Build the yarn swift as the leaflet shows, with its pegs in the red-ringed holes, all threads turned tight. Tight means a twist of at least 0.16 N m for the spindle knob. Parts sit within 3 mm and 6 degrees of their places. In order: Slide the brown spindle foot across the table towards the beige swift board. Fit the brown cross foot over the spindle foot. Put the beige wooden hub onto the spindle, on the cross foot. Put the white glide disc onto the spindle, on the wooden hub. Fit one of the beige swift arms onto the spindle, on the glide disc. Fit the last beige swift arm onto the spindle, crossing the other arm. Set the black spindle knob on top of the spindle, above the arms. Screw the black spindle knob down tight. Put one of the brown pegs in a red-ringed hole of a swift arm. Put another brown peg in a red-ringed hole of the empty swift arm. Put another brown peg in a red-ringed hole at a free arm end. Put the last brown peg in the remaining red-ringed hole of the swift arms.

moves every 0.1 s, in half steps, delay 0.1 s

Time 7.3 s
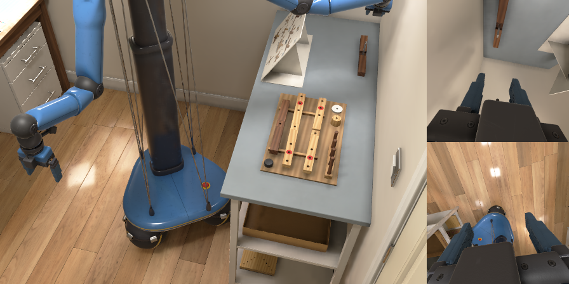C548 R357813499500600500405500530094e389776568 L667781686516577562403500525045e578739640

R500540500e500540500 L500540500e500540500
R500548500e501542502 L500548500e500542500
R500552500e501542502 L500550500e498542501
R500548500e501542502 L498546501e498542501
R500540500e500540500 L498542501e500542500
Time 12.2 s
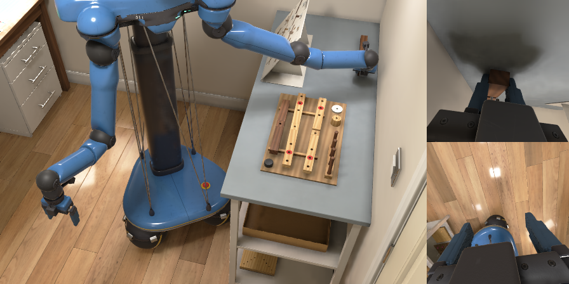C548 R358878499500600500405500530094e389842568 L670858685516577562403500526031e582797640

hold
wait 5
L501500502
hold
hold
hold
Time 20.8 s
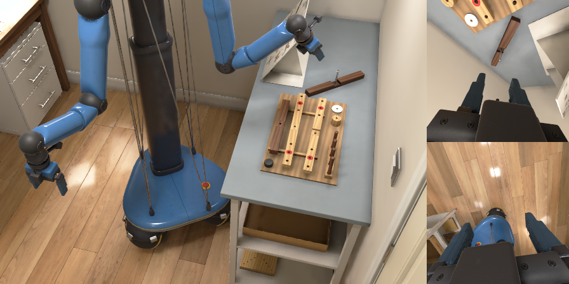C548 R358831498500600500405500530094e389795568 L602798638548582532445500583044e511799630

L484532481496492506500
L475554468494486510500
L468572456490484512500
L460582449489480513500
L457582443487478514500
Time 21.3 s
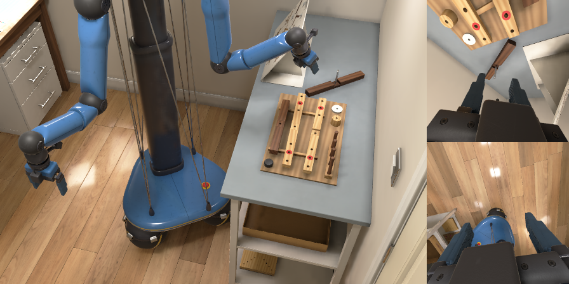C548 R357831498500600500405500530094e389795568 L596812630538587532436500577044e507799631

L453576439483476515500
L450566433481474516500
L448552430481474516500
L447536428480474515500
L447526428478472514500
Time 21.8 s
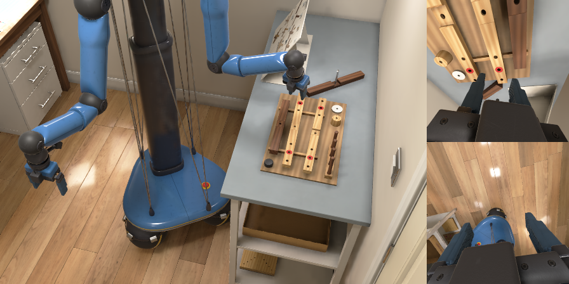C548 R357831498500600500405500530094e389795568 L582830611518595525419500559044e503799631

L448520425478472514500
L448518425477472512500
L451520426476474510500
L455528433478476509500
L462536443480478508500
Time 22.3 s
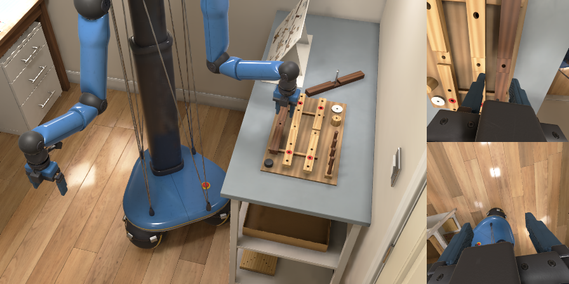C548 R357831498500600500405500530094e389795568 L567837591503600508407500536044e503799631

L478540466487488505500
L493536486494496501500
L500520496
L500504500
hold
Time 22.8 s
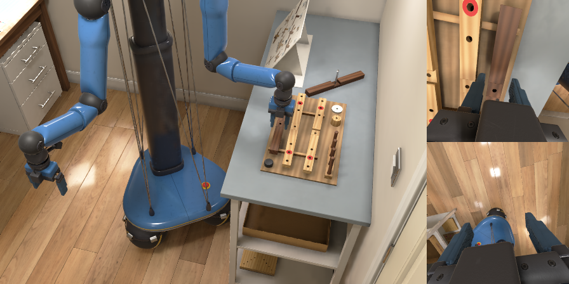C548 R357831498500600500405500530094e389795568 L563845585500600500404500528044e501799633

hold
L500510500
L501524502
L501534502
L502538499
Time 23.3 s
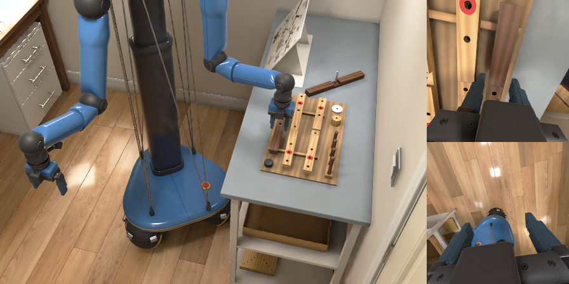C548 R357831498500600500405500530094e389795568 L563849585500600500404500528044e500799633

L502532499500498500500
L500520500
L500510500
hold
hold
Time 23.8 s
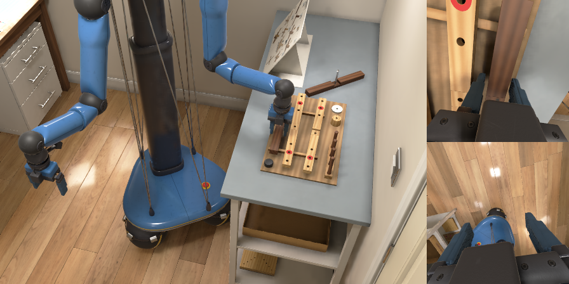C548 R357831498500600500405500530094e389795568 L563855585500600500404500527044e500799634

L500498500500500500460
L500498500500500500460
L500500500500500500460
L500500500500500500460
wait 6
L501484502
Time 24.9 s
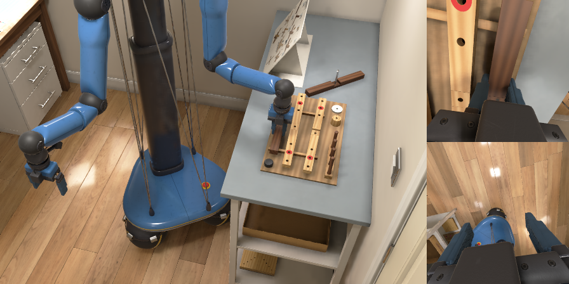C548 R357831498500600500405500530094e389795568 L563855585500600500404500527031e500799634

L505466506
L528458519500496500500
L551460534500490500500
L569470548500486500500
L579480554502484499500
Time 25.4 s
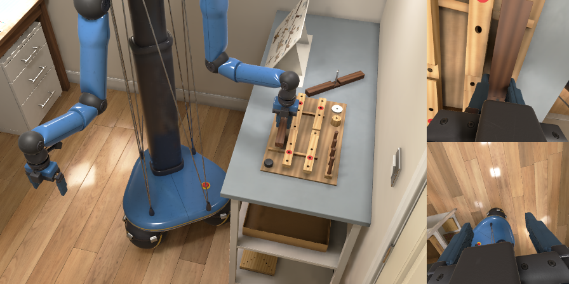C548 R357831498500600500405500530094e389795568 L569847589500600499403500523031e503799632

L583486556502482499500
L583486556502482499500
L581484557502482499500
L579482558502482499500
L578482564502482499500
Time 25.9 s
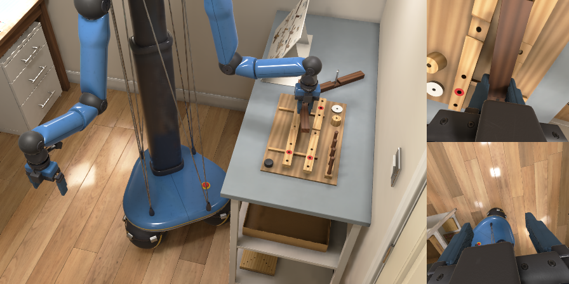C548 R358831498500600500405500530094e389795568 L592843604500600499400500507031e517798628

L575484567502482499500
L571482569502482499500
L568480571500480500500
L563480575500478500500
L559480580502478499500
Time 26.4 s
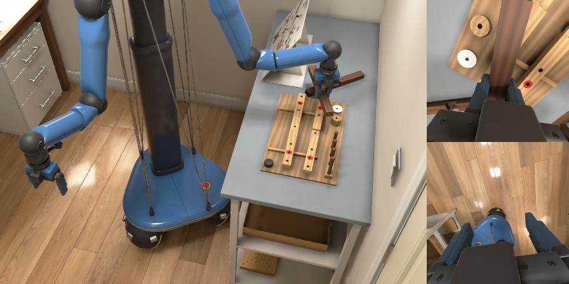C548 R358831498500600500405500530094e389795568 L613838623499600499401499489031e535793629

L555480582502478499500
L551478582502478499500
L549480578502478499500
L543484570502482499500
L529498548502488499500
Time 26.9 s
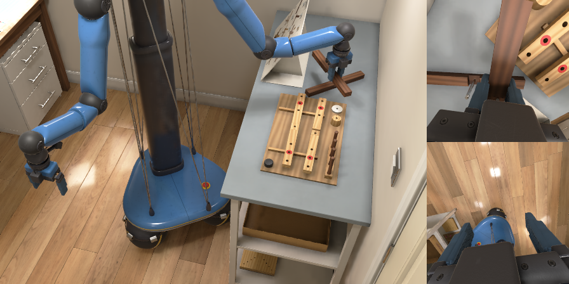C548 R358831498500600500405500530094e389795568 L628833645499600500405499468031e550786637

L515512524500492500500
L504510507
L500502500501500497500
hold
L498498501
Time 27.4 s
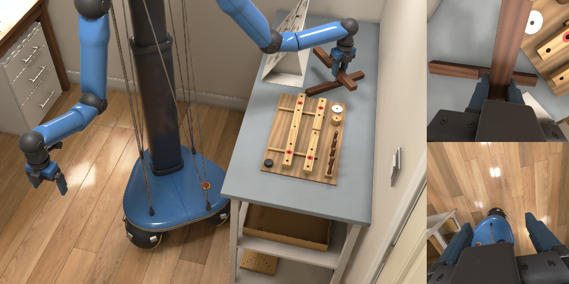C548 R358831498500600500405500530094e389795568 L633834652500600500408500462031e554783640

hold
hold
L514502509501498502500
L526504516501496502500
L532510519500494500500
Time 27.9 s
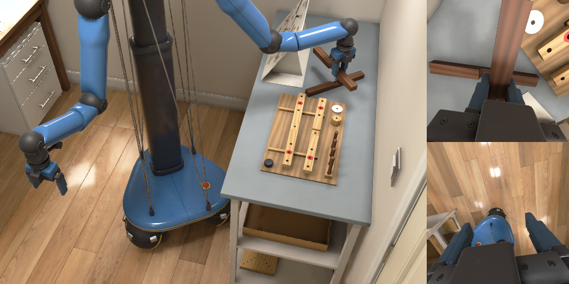C548 R357831499500600500405500530094e389795568 L633835653500600500408500461031e555782640

L529518517
L516524510
L504528503
L500528500
L500522500
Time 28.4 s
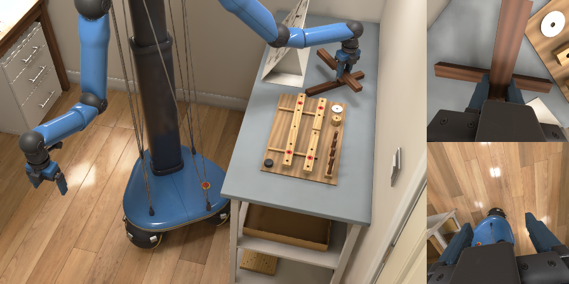C548 R358831499500600500405500530094e389795568 L639841656499600500409499459031e561777642

L500512500
L500502500500498500500
hold
hold
L498516501
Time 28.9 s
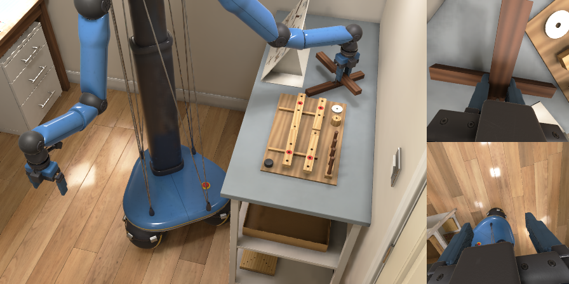C548 R358831499500600500405500530094e389795568 L639844656500600500409500458031e561777643

L500534500
L500548500
L500554500
L500544500
L500526500
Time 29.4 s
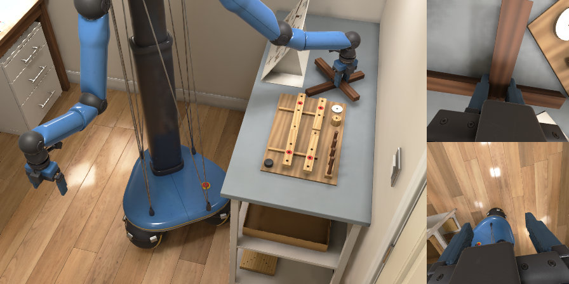C548 R358831498500600500405500530094e389795568 L639855656499600500409499458031e564774643

L500512500
L500502500
hold
hold
L498504501
